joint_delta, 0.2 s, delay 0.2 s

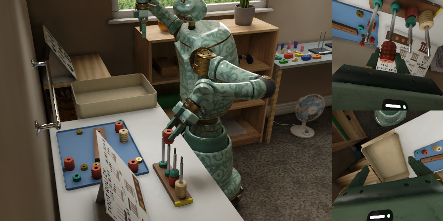R joints 143 31 -82 110 -93 129 -140, 351 -102 411, 1 0 -100, -1 100 0, 110. L joints 108 131 -87 120 107 -66 20, 326 610 217, 64 14 -75, -22 98 0, 43. Torso joints 232. Base. Camera 522 1743 933, -14 -87 -47, -99 16 1

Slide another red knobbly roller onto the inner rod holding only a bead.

L550511356496394591464490 B500500500
